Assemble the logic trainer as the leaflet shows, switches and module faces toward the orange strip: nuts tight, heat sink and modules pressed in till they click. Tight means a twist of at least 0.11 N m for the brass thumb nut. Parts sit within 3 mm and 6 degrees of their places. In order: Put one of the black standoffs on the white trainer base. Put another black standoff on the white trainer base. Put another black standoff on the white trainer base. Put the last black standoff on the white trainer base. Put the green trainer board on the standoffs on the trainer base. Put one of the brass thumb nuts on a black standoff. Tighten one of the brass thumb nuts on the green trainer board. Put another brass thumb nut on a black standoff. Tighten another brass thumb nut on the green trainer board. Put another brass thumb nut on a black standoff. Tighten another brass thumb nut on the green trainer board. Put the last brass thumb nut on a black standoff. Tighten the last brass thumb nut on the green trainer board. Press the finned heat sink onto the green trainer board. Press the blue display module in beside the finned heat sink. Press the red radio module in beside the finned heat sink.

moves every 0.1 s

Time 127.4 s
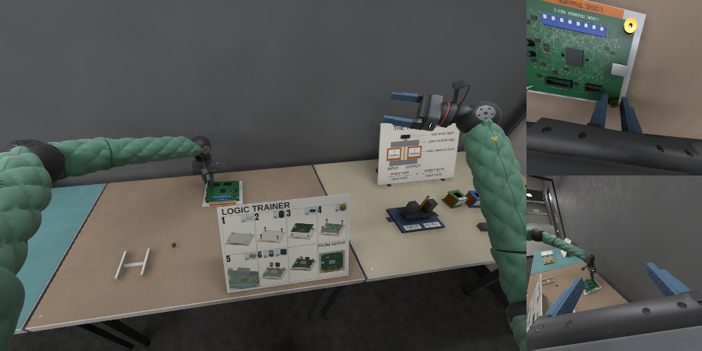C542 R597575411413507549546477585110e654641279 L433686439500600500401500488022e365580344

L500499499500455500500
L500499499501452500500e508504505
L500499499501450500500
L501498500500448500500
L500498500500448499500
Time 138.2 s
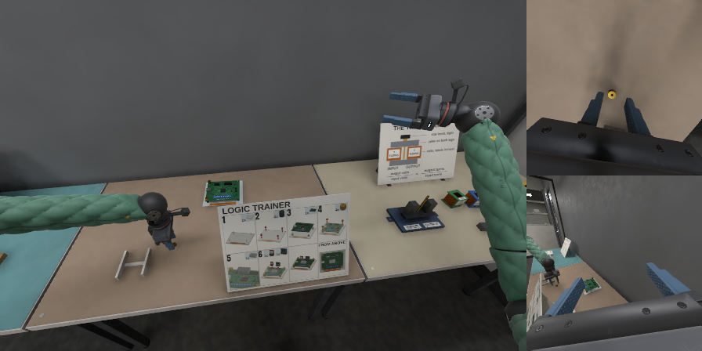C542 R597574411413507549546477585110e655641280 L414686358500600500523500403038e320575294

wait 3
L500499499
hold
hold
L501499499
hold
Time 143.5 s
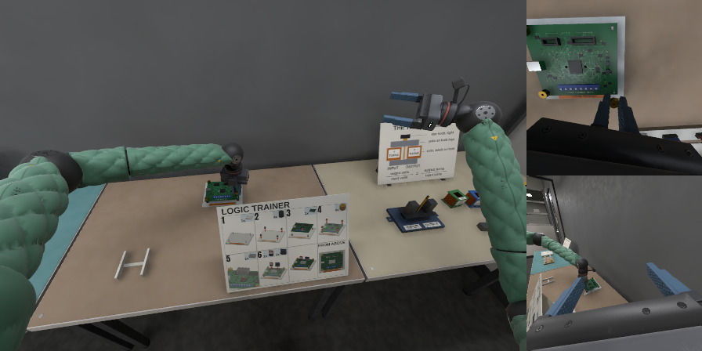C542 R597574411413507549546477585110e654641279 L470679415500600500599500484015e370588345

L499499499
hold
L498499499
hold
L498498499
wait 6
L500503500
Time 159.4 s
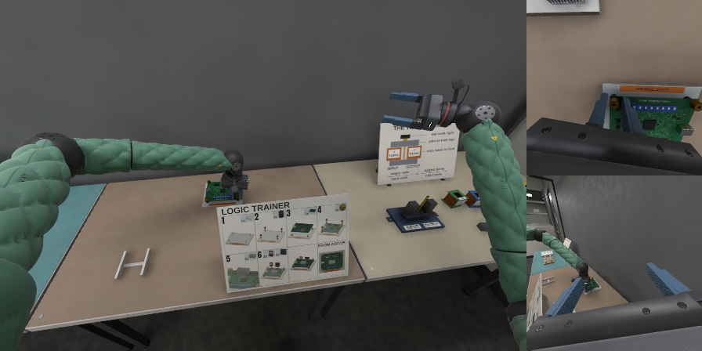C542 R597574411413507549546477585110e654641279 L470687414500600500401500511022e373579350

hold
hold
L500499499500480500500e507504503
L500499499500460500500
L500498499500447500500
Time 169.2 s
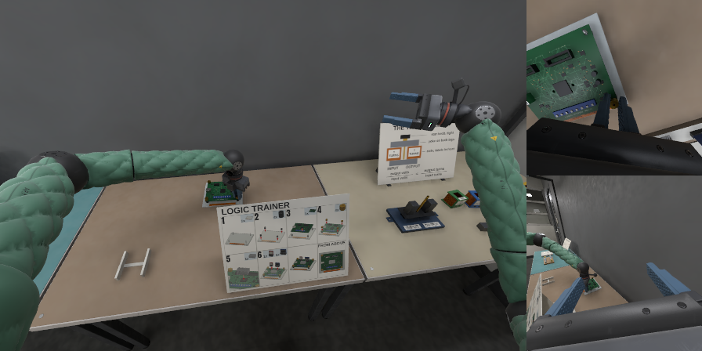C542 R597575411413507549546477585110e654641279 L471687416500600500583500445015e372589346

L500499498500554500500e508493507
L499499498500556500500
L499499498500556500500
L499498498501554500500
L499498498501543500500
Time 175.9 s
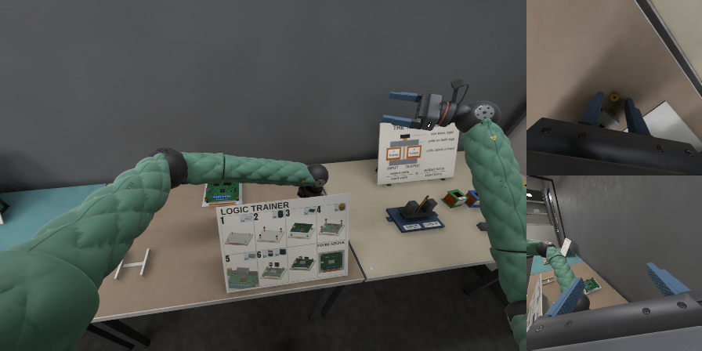C542 R596574411413507549546477585110e653641279 L548689395500600500565500424038e430598362

L500510500
L499508499
L499504499
hold
L500499499
L499499499500500500462
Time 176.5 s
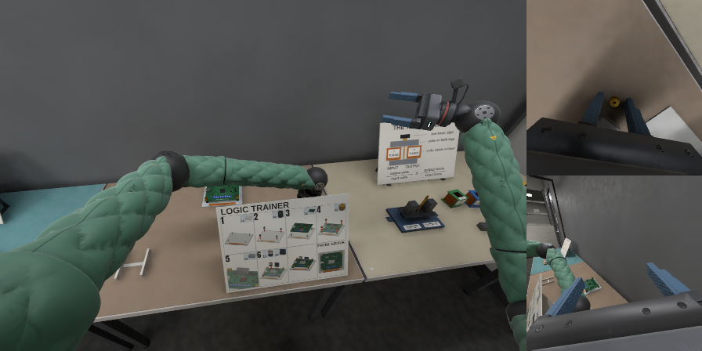C542 R596574411413507549546477585110e653641279 L549693395500600500565500424038e431600362

L499499499
hold
hold
hold
hold
L496491501500497500500
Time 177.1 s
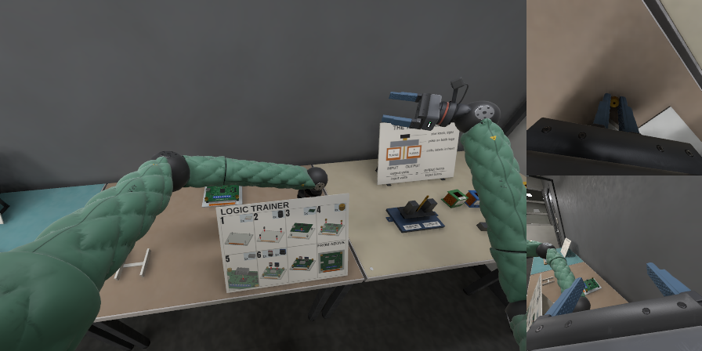C542 R596574411413507549546477585110e653641279 L549693395500600500565500424015e431600362

L491484504500493500500
L478480512500488500500
L464482519500483500500
L454487525500480500500
L451491526500480500500
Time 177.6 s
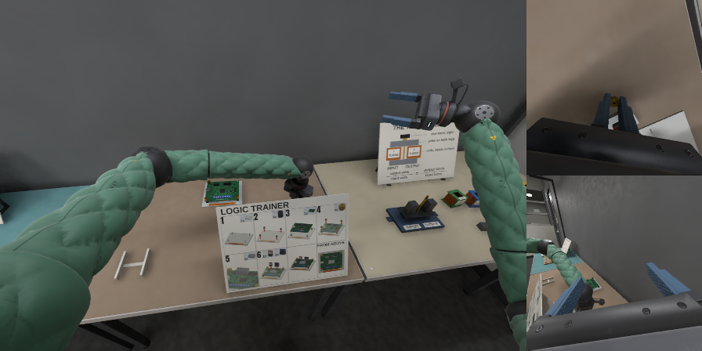C542 R596574411413507549546477585110e653641279 L534685404500600500583500444015e420597361

L452492526500480500500
L451492526500480500500
L453492525500480500500
L452492527500479500500
L452492527500480500500
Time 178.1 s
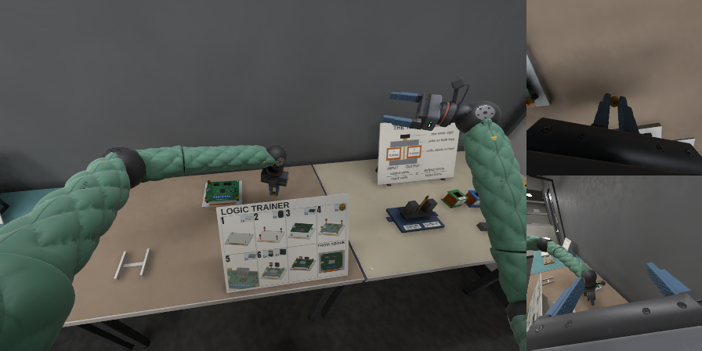C542 R596574410413507549546477585110e654641279 L509682418500600500597500477015e403595358

L451493526500480500500
L452492526500480500500e483496496
L453492526500480501500
L452491527500480501500
L453492525500480500500
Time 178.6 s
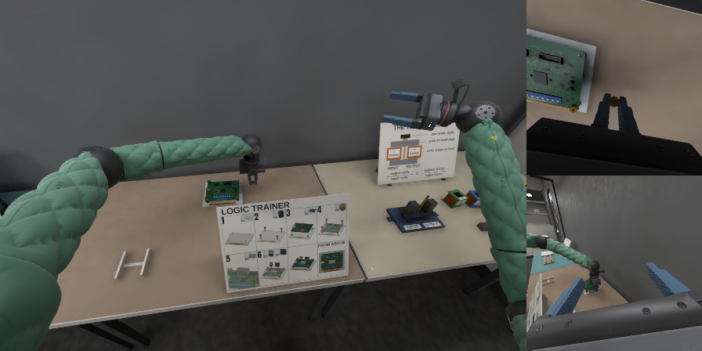C542 R596574410413507549546477585110e654641279 L485678432500600500599500513015e390592355

L454493525501481500500
L456495523501482500500
L466498518500486500500
L477501511500490500500
L490502505
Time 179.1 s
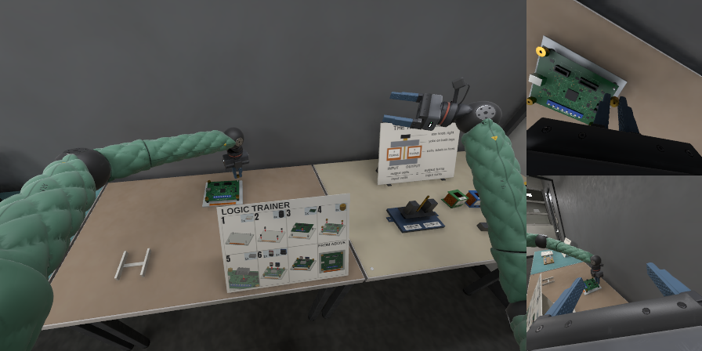C542 R597574410413507549546477585110e654641279 L469678441500600500593500537015e383591352

L496502501501498500500
hold
hold
hold
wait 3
L499503501
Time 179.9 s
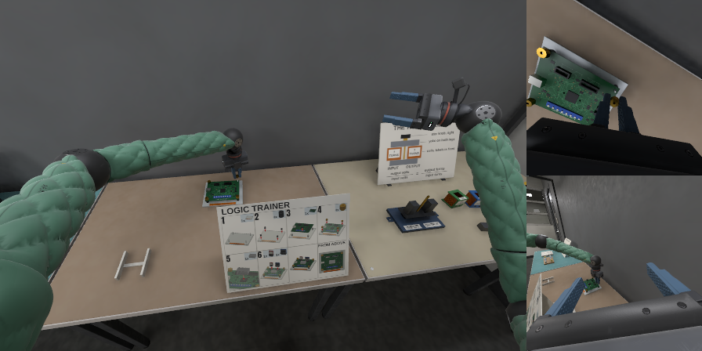C542 R597574410413507549546477585110e654641279 L468678441500600500592500538015e383591351

L499507502
L499510502
L498508501
L498506500
L498503499
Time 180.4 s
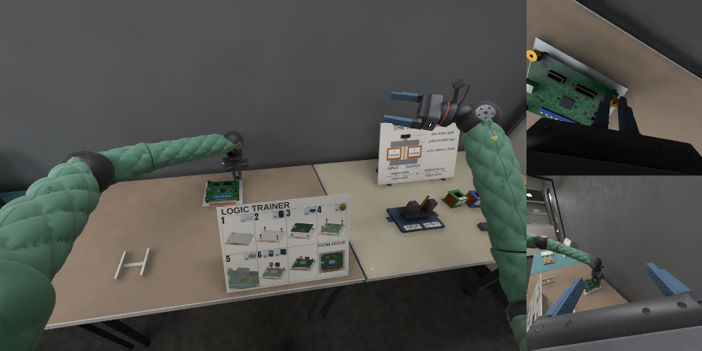C542 R596574410413507549546477585110e654641279 L468683442500600500593500538015e384594351

L499501499
L499501499
L499503499
L499504499
L499503499
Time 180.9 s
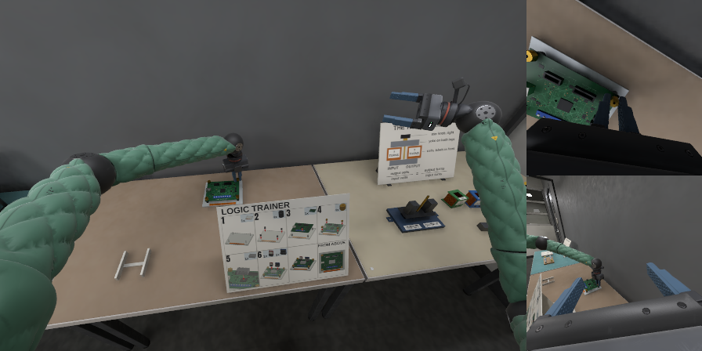C542 R597574410413507549546477585110e654641279 L468685442500600500592500538015e385595351

L499502499
L499501499
hold
hold
hold
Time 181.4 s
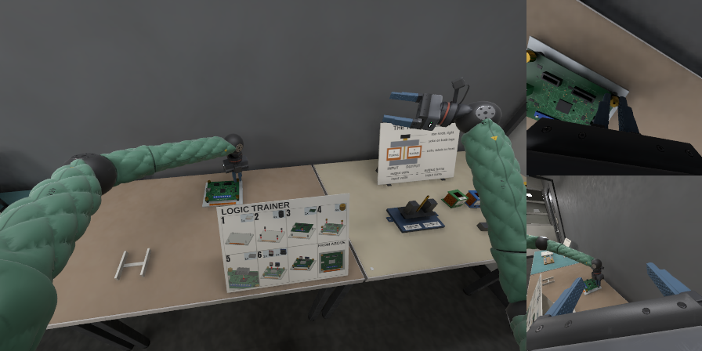C542 R596574411413507549546477585110e654641279 L468686443500600500592500538015e385595352

L499500499500517500500
L499500499500535500500
L499500499500548500500
L499500499500551500500
L499500499500552500500
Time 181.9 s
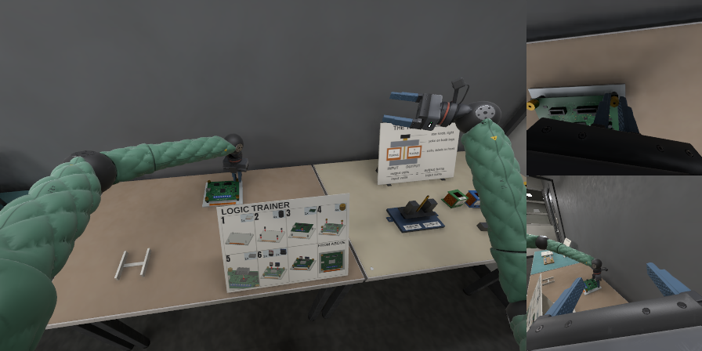C542 R596574411413507549546477585110e654641279 L468686443500600500596500472015e385594352

L499500499500553500500e511496506
L499500499500553500500
L499500499500554500500
L499500499500554500500
L499500499500552500500
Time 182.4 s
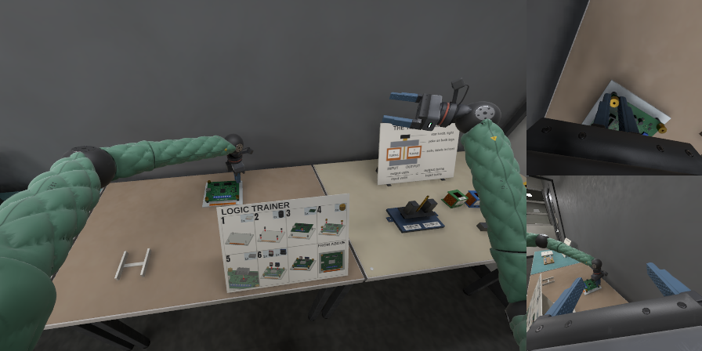C542 R596575411413507549546477585110e654641279 L468686443500600500535500406015e386591353

L499500499500553500500
L499500499500554500500
L499500499500553500500
L499500499500554500500
L499500499500553500500
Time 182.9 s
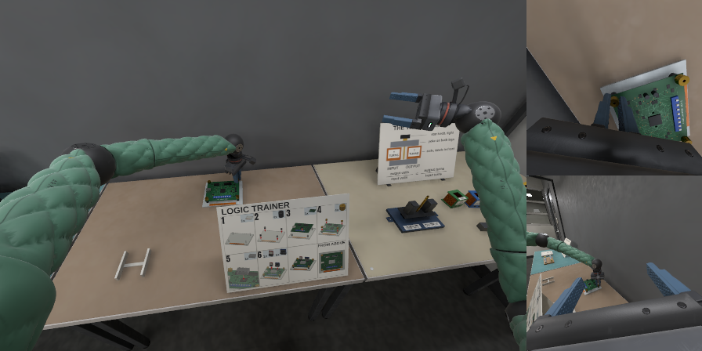C542 R596575411413507549546477585110e654641279 L468686443500600500445500416015e386589354

L499500499500554500500
L499500499500553500500
L499500499500551499500
L499500499500542499500
L499500499500530500510
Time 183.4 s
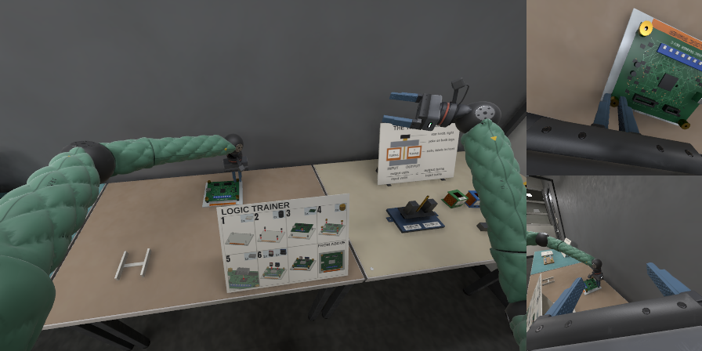C542 R596575411413507549546477585110e654641279 L468686443500600499401500483015e386588354

L499500499501516500507
L499500499501502500500e509501504
L499499498500481500500
L500498498500462500500
L500498498500450500500
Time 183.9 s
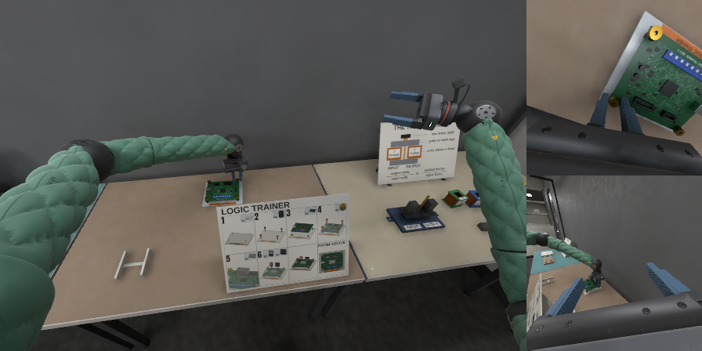C542 R596574410413507549546477585110e654641279 L468686442500600500409500458022e386586354

L499498499500445500500
L499498499500444500500
L499499499500444500500
L500499499500444500500
L499499499500442500500
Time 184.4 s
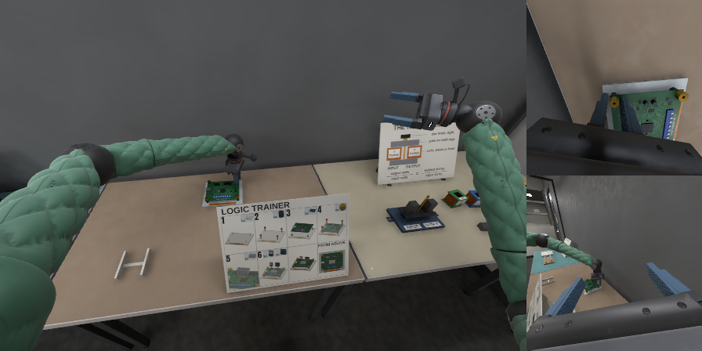C542 R596574410413507549546477585110e654641279 L468686442500600500486500401022e386589354

L499499499500444500500
L499498499500443500500e509507502
L499498499500443500500
L499498499501443500500
L499499499500444500500
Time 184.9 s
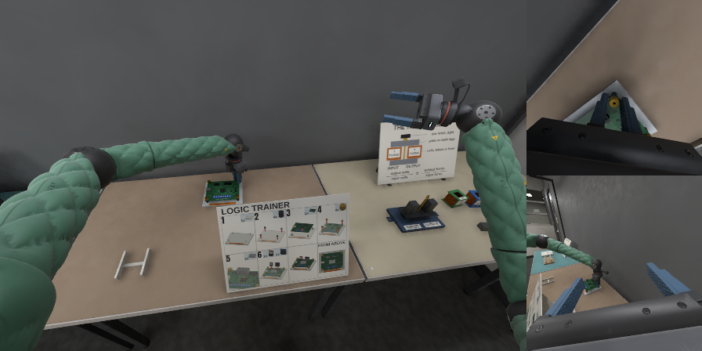C542 R596574410413507549546477585110e654641279 L468686442500600500576500435022e386591353

L499499499500442500500
L499499499500443500500
L499499499500443500500
L499499499500443500500
L499498499500443500500e510507502
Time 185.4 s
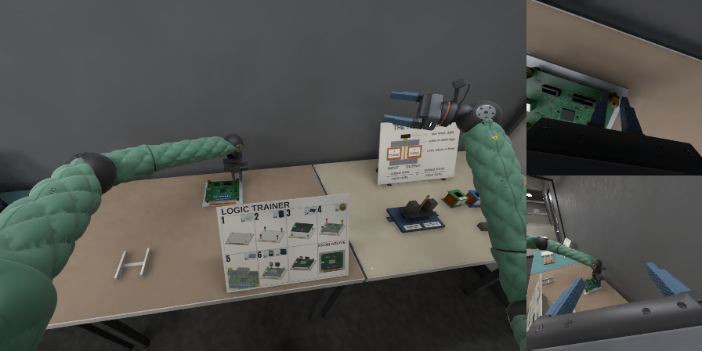C542 R596574410413507549546477585110e654641279 L468686442500600500595500531022e385595352

L499498499500443500500
L499498499500444500500
L499499498500443500500
L499499499500446500500
L499499499500456500500
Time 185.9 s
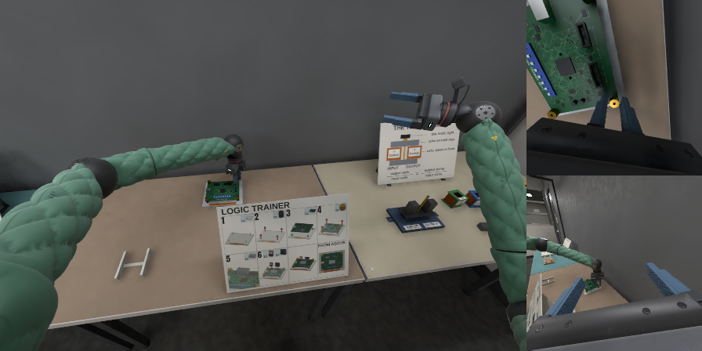C542 R596574410413507549546477585110e654641279 L468686443500600500527500596022e385598350

L499499499500469500478
L499499499500485500500
hold
hold
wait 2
L499498499500520500500
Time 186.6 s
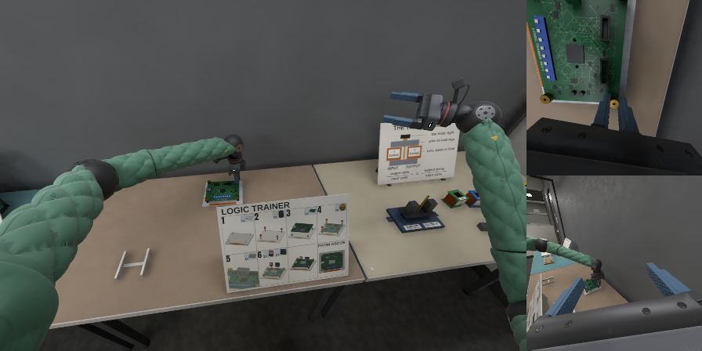C542 R596574410413507549546477585110e654641279 L468686443500600500508500600015e385599350

L499498499500539500500
L499498499500550500500
L499498499500555500500
L499498499500557500500e510494507
L500498499500557500500
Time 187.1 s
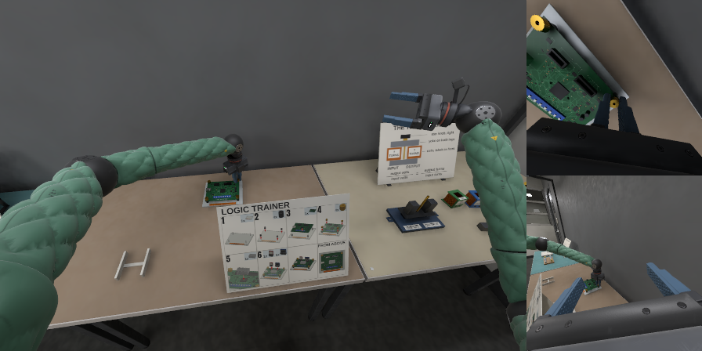C542 R596574410413507549546477585110e654641279 L468686443500600500580500560015e386596351

L500498499500556500500
L499498499500557500500
L499498499500557500500
L499498498500557500500
L499498498500557500500
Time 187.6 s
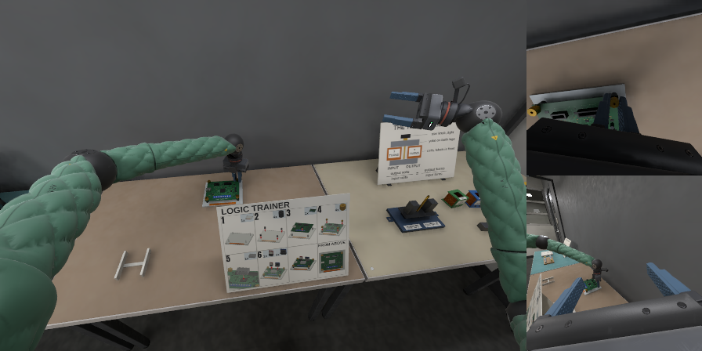C542 R596574410413507549546477585110e654641279 L468686442500600500593500464015e386593352

L499498499500556500500
L499498499500557499500
L499498499500557499500e510497505
L499498499500558500500
L499498499500558500500
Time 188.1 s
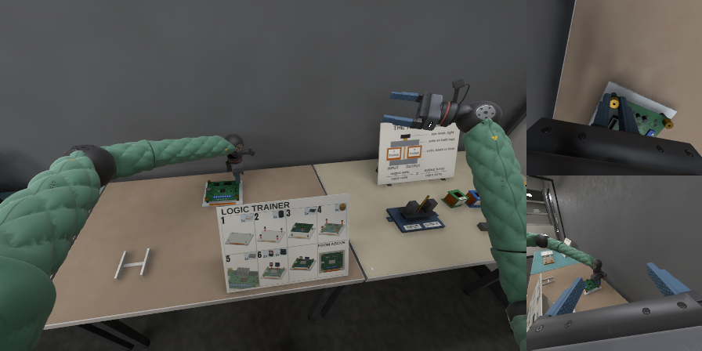C542 R596574410413507549546477585110e654641279 L468686442500600500519500402015e386590353

L499498499500556500500
L499498499500556500500
L499498499500556500500
L499498499500556499500
L499498499500557499500
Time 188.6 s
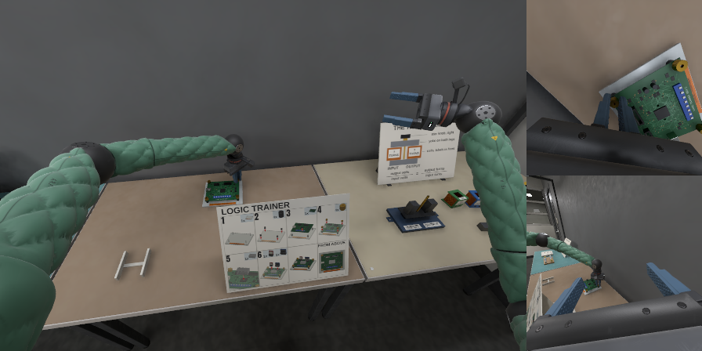C542 R596574410413507549546477585110e654641279 L468686442500600500428500431015e386588354

L499498499500555500500
L499498499501545500500
L499498499500532500510
L499498499500516500507
L499498499500501500500
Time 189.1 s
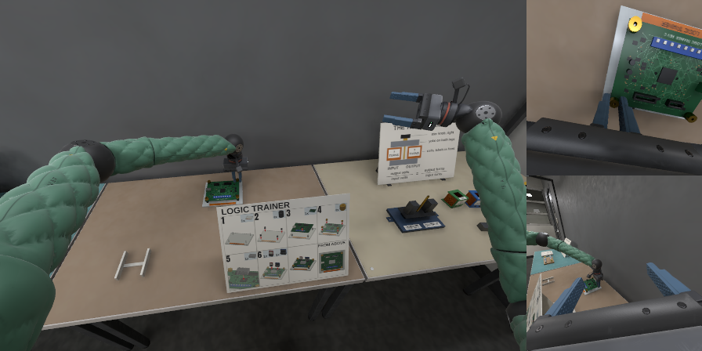C542 R597574410413507549546477585110e654641279 L468686442500600500400500492025e386587354

L499498499500480500500
L499499498500462500500e509503503
L499499498500450500500
L499498499500446500500
L500499499500444500500
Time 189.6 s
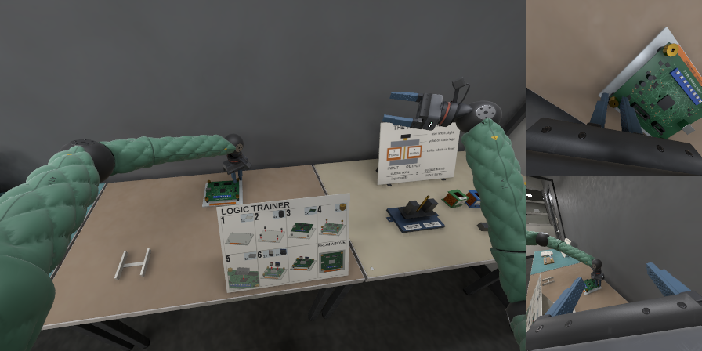C542 R596574410413507549546477585110e654641279 L468686442500600500425500434022e386587354

L500499499500443500500
L499499499500443500500
L499498500501443500500
L499498499501443500500
L499498498500442500500
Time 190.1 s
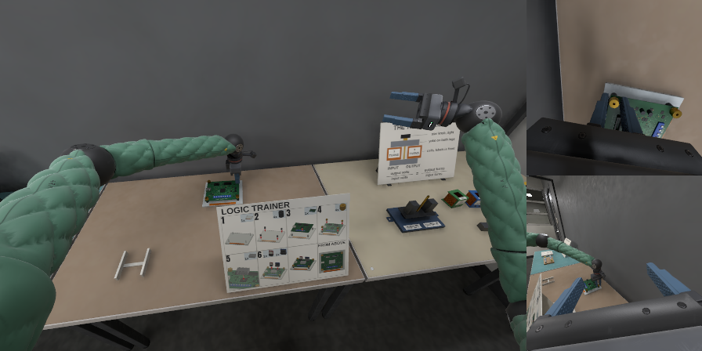C542 R596574410413507549546477585110e654641279 L468686442500600500516500401022e386589353

L499499499500443500500
L499499499500443500500
L499499499500443500500
L499498499500444500500
L499498499500444500500e510507502
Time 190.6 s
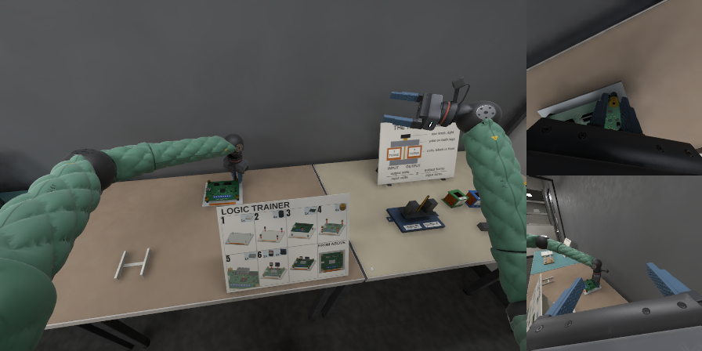C542 R596574410413507549546477585110e654641279 L468686442500600500592500462022e386593352

L499499499500444500500
L499499499500442500500
L499499499500442500500
L499498499500443500500
L499498499500443500500
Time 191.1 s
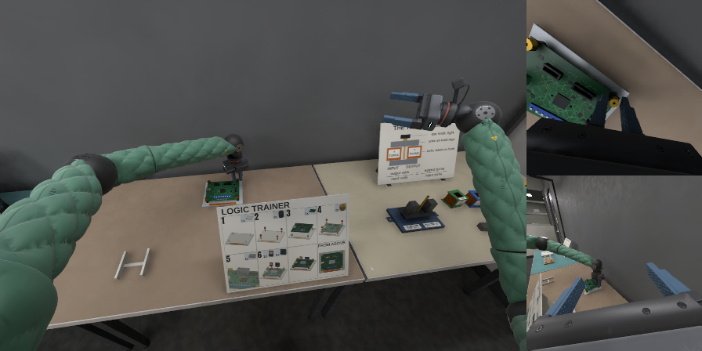C542 R596574410413507549546477585110e654641279 L468686443500600500582500558022e386596351

L499499499500444500500
L499499499500445500500e509508501
L499498499500455500500
L499498499500468500478
L499499499500484500500
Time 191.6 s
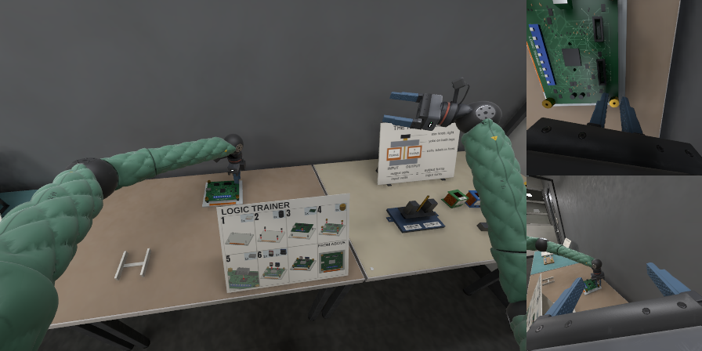C542 R596574410413507549546477585110e654641279 L468686442500600500512500599022e385598350

L499499499
hold
hold
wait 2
L499498499500519500500
L499498499500539500500
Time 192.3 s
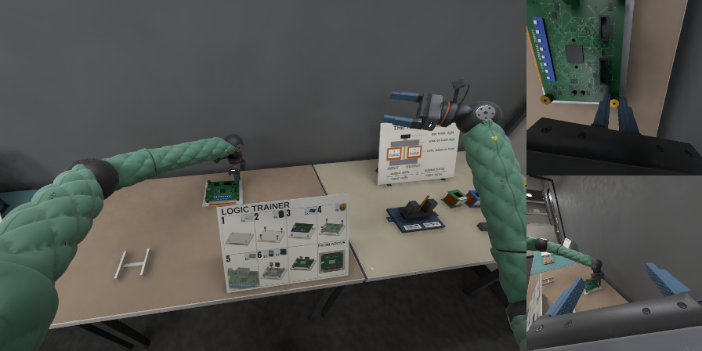C542 R596574410413507549546477585110e654641279 L468686443500600500516500599015e385598350

L499498499500552500500
L499498499500554500500
L499498499500556500500
L499498499500556500500
L500498499500557500500
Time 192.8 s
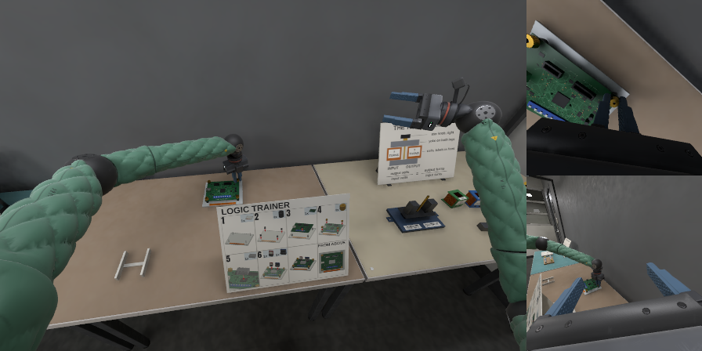C542 R596574410413507549546477585110e654641279 L468686443500600500590500543015e386595351

L500498499500558500500e511496506
L500498499500556500500
L500498499500556500500
L499498499500557499500
L499498499500557499500
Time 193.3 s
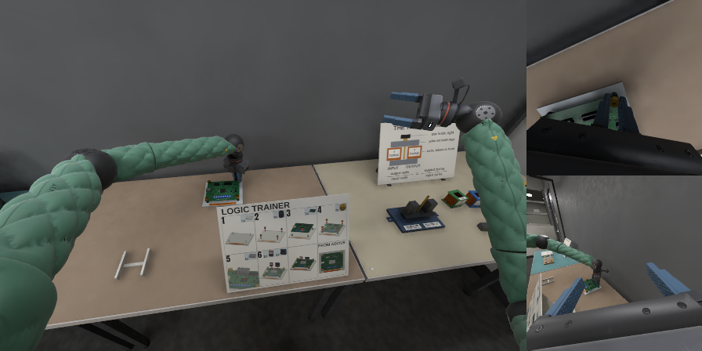C542 R597574410413507549546477585110e654641279 L468686443500600500584500446015e386592353

L499498499500557499500
L500498499501556500500
L500498499501557500500
L499498498500557499500e509497505
L499498498500558499500
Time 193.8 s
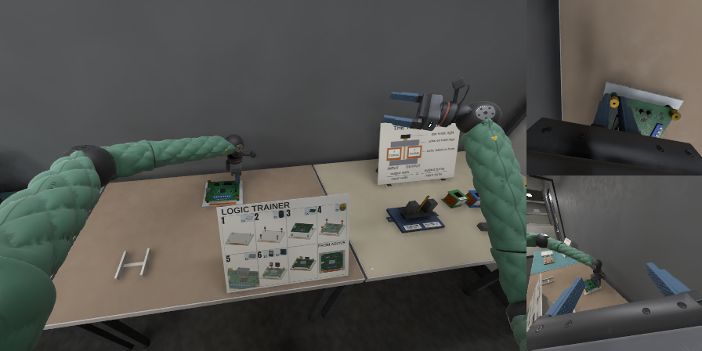C542 R596574410413507549546477585110e654641279 L468686442500600500500500400015e386589353

L499498499500558500500
L499498499500556500500
L499498499500556500500
L499498499500556500500
L498498499500555500500
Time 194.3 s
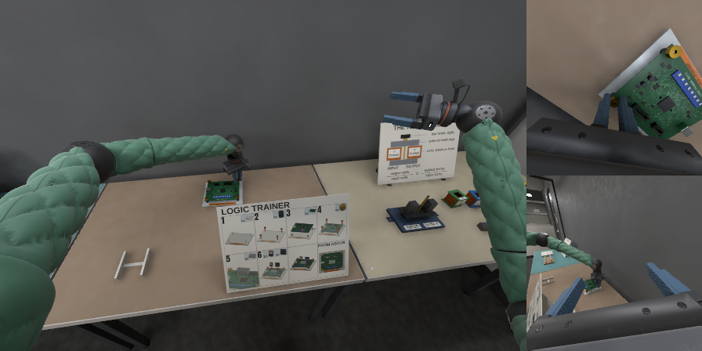C542 R596574410413507549546477585110e654641279 L468686442500600500415500447015e386587354

L498498499500544500500
L499498499500531500510
L499498498500516500507
L499498498500502500500
L499498499500480500500
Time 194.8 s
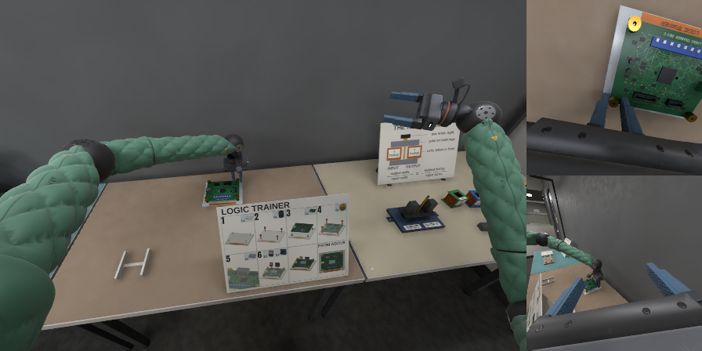C542 R596574410413507549546477585110e654641279 L468686442500600500400500491022e386587354

L500499499500462500500
L499499499500450500500e509506502
L499499499500446500500
L499498499501444500500
L499499498500444500500
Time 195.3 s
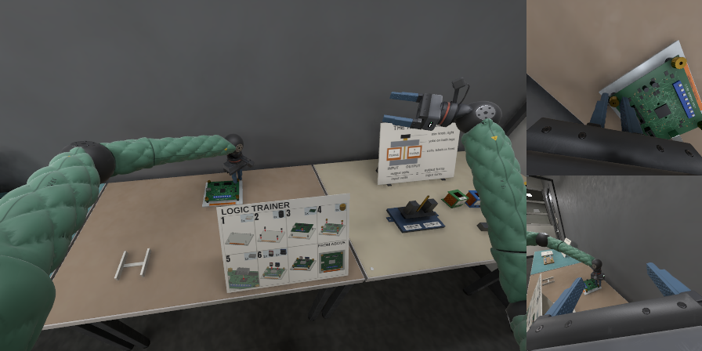C542 R596574410413507549546477585110e654641279 L468686442500600500440500420022e386588354

L499498499500443500500
L499498500500444500500
L500499499500443500500
L499499499500443500500
L499499499500444500500e509506502
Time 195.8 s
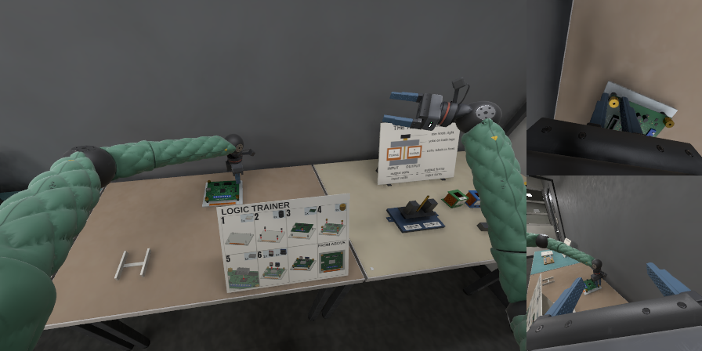C542 R596574410413507549546477585110e654641279 L468686442500600499536499407022e386591353

L499498499500444500500
L499498499500443500500
L499499499500443500500
L499499499500444500500
L499498499500443500500
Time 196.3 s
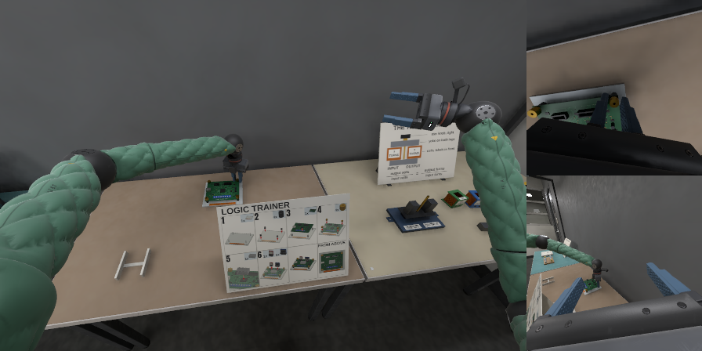C542 R596574410413507549546477585110e654641279 L468686443501600500598499481022e386593352

L499499499500444501500
L499499499500444501500
L499498499500444500500
L499498499500443500500
L499498499500443500500
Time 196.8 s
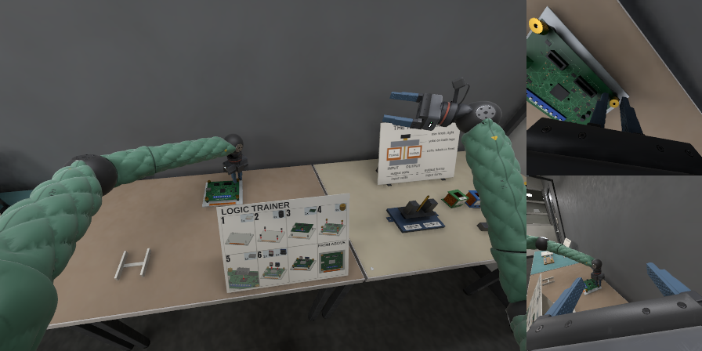C542 R596574410413507549546477585110e654641279 L468686443500600500569500572022e385596351

L499499498500445500500e509508501
L499499498500455500500
L499498499500467500478
L499499499500484500500
L499498499500496500500
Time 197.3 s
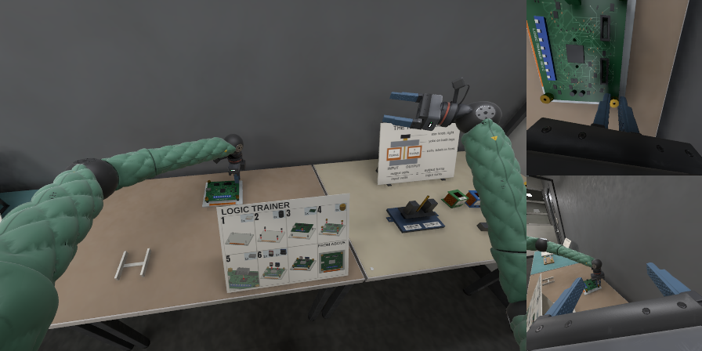C542 R596574410413507549546477585110e654641279 L468686442500600500507500600015e385598350

hold
hold
hold
hold
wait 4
L499498499500519500500
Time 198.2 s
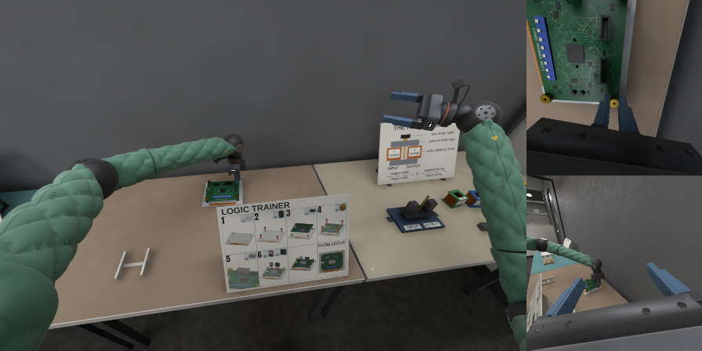C542 R596574410413507549546477585110e654641278 L468686442500600500510500599015e385598350

L499498499500539500500
L499498499500551500500
L499498499500554500500
L499498499500556500500
L499498499501556500500
